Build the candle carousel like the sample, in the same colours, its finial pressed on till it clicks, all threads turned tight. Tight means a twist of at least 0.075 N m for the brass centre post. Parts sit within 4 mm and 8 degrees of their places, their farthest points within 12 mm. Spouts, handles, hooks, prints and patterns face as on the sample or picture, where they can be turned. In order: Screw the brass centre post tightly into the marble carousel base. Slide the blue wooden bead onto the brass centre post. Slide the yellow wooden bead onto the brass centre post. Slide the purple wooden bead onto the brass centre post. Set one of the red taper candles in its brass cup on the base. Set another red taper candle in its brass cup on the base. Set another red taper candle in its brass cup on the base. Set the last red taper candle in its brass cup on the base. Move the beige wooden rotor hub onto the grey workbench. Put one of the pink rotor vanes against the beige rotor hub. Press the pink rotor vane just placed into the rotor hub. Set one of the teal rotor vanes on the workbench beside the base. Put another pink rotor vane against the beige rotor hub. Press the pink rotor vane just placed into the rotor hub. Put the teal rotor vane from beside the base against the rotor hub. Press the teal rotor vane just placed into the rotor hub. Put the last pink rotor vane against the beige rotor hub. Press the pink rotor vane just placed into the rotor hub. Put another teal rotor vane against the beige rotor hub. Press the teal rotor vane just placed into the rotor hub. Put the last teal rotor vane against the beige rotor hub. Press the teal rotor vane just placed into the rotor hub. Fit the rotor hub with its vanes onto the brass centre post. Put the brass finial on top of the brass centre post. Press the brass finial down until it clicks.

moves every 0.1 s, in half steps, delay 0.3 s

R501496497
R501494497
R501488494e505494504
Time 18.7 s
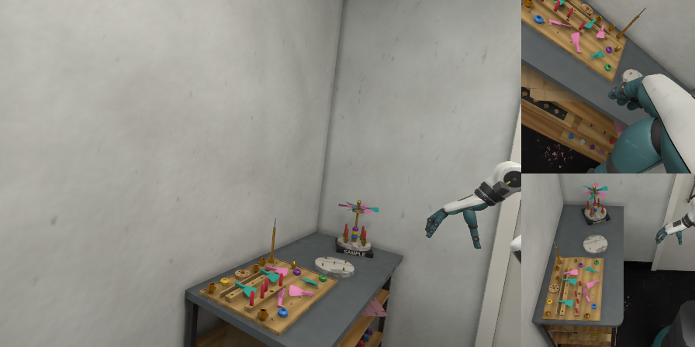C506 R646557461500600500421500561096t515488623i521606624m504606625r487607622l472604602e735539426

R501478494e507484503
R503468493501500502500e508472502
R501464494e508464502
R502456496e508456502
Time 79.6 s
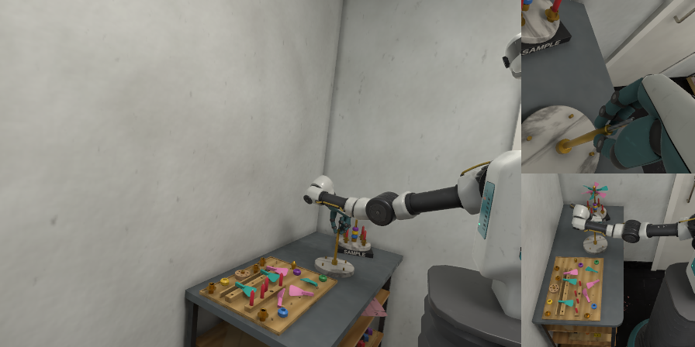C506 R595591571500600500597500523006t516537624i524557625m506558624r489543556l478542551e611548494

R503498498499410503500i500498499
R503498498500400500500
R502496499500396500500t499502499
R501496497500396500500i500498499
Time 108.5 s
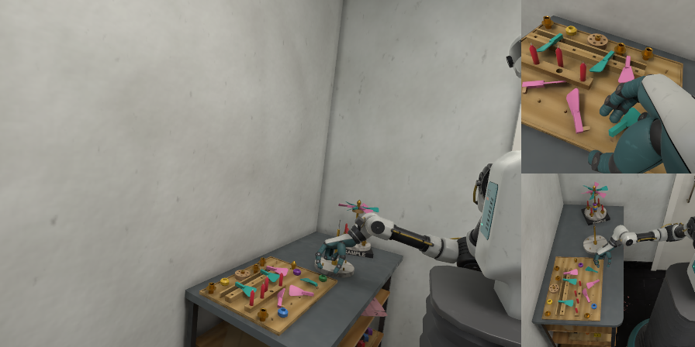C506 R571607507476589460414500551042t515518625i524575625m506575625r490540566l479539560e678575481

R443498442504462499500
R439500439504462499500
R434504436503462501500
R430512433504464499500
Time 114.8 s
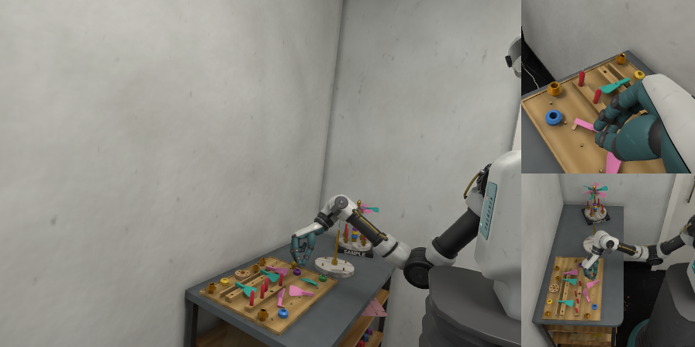C506 R546597492496592462400499508000t515541625i524554626m506552625r490540566l479539560e633584469

Rt500471496i493522495
Rt500485497m501503492
Rm501502496
Rm501502497
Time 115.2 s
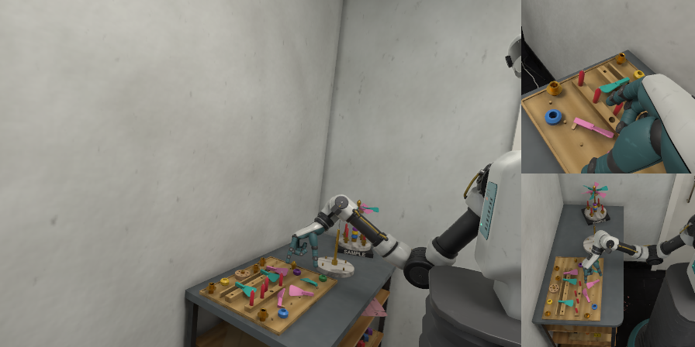C506 R546597492496592462400499508056t515499626i518599626m505540581r490540566l479539560e633584469

hold
hold
hold
B499504506
B496514519
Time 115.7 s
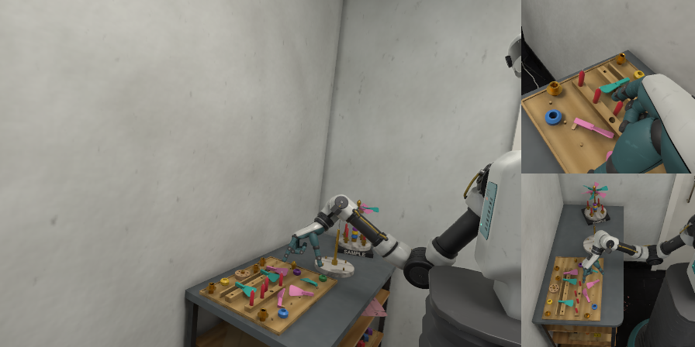C506 R546597492496592462400499508072t515488623i515606624m506544575r490540566l479539560e633584469

B493527537
B489538552
B487545560
B486546562
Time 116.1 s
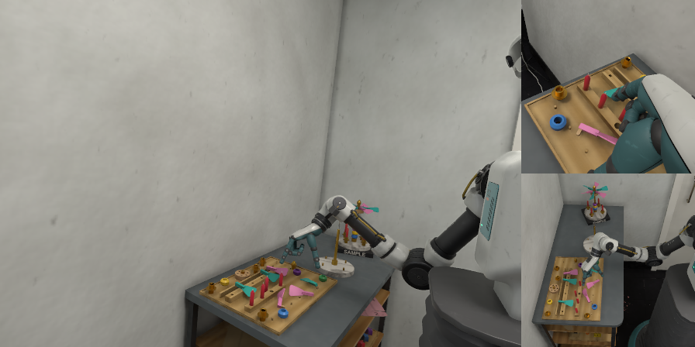C506 R542597487497592461400499504072t515488623i515606624m506544575r490540566l479539560e631584467

B488541557
B491531544
B495519527
hold
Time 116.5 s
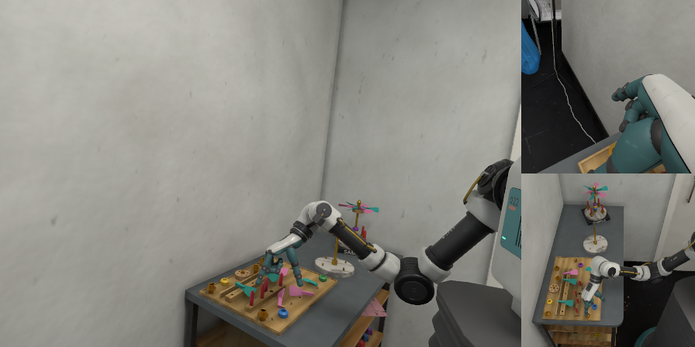C506 R523596446504592462401499486072t515488623i515606624m506544575r490540566l479539560e615584446

hold
hold
hold
hold
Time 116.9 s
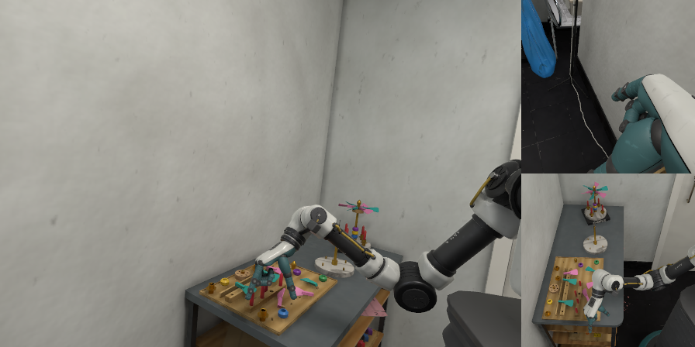C506 R519597433507592463402499480072t515488623i515606624m506544575r490540566l479539560e608584436

hold
hold
hold
hold
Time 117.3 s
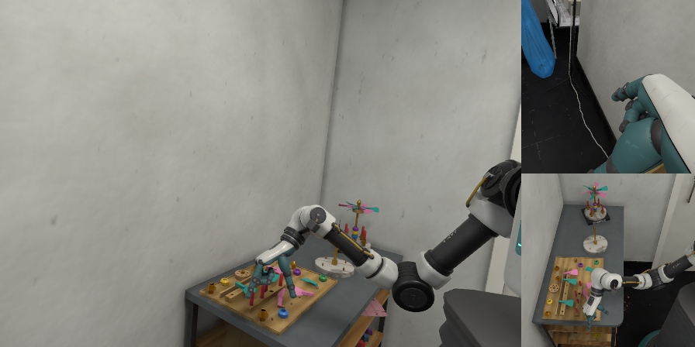C506 R518597434507592462402499480072t515488623i515606624m506544575r490540566l479539560e608584436

R502498499
hold
hold
hold
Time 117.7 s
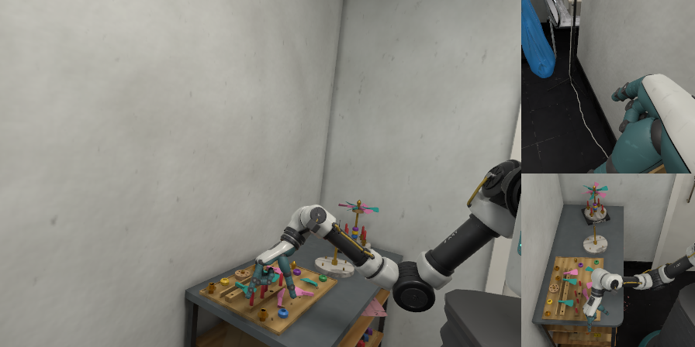C506 R518597434507592462402499480072t515488623i515606624m506544575r490540566l479539560e608584436

hold
hold
hold
hold
R503494501503504501500t500512502i500488502
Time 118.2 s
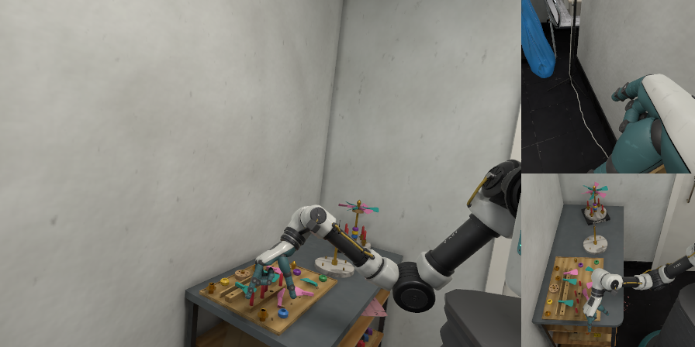C506 R518597434507592462402499480072t515488623i515606624m506544575r490540566l479539560e608584435

R504490502506508501500t500516502i500483502
R507488507513512501500t500515501i500484501
R512488514518518502500t500510500i500489500
R513492520523524502500t500509500i500489500
R515494523524528501500t500512500i500490500
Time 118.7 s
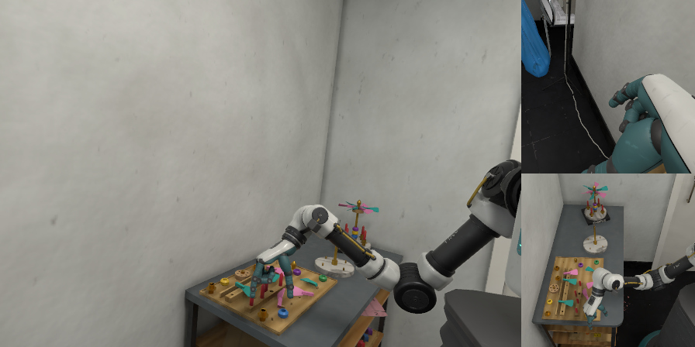C506 R519596435505593465401499484053t515500625i515592626m506544575r490540566l479539560e609584435

R516498525528528499500t500504500i500497500m500500499l500500499
R515502526528528499500i500497500l500500499
R512504526527528497500t500502500l500500499
R512506526527530494500t500502500l500500501
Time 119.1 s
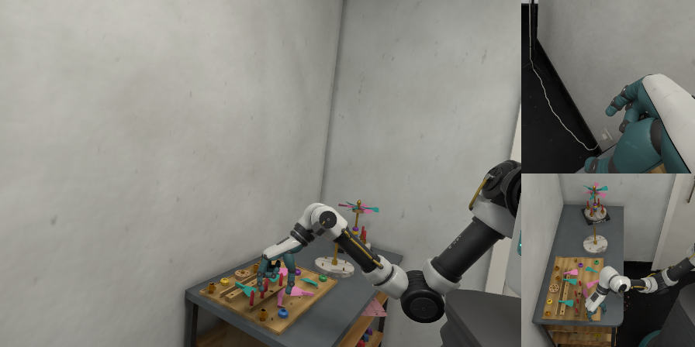C506 R521595440499598480400499502034t515512625i515579626m506544575r490540566l479539560e611587430

R514510525528530491500t500503500l500500501
R514512525528530491500t500501499i500497499
R511514524528528491500t500506499i500493499m500500499r500500499l500500499
R509514525527528490500t500502500i500498500m500500501r499500500
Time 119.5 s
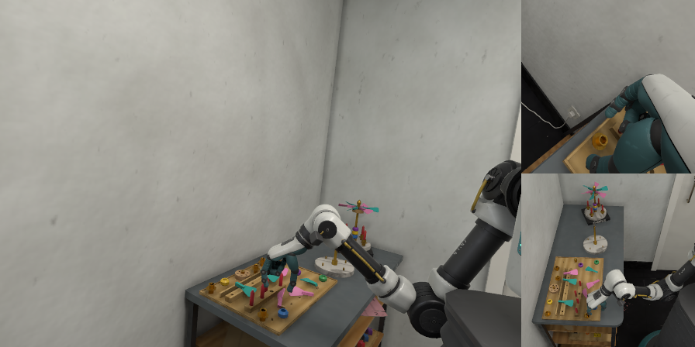C506 R524597447499600500403499523032t515514625i515578626m506544574r490540566l479539559e611589419

R508516523526530488500i500502500m500500501r500500501l501500500
R508516523525530486500r500500501l500500501
R507518522525528486500
R507520522523528485500
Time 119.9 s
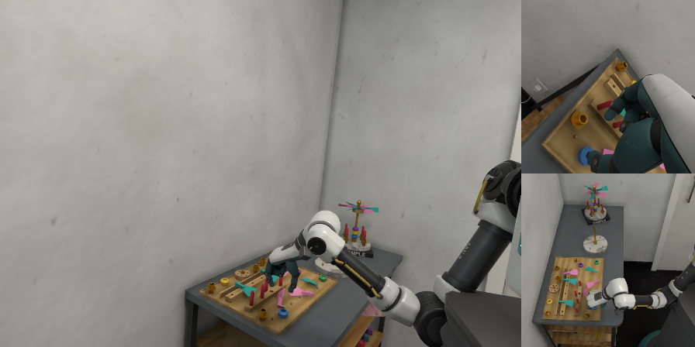C506 R526600454508598518410500543027t515517624i515574625m506544574r490540565l478539559e609590409

R509522521521528484500
R507522522522530483500
R506524520521530481500
R505526518519528481500
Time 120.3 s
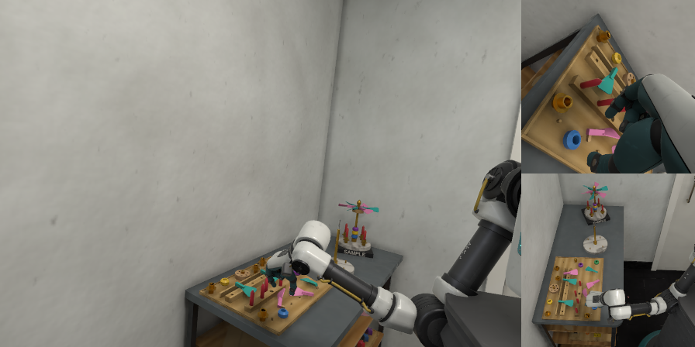C506 R528605459523592530421500561029t515516625i515577625m506544574r490540566l478539560e606588404

R505530518517528479500
R504530517517528479500
R503528512514526481500
R503524508511522483500
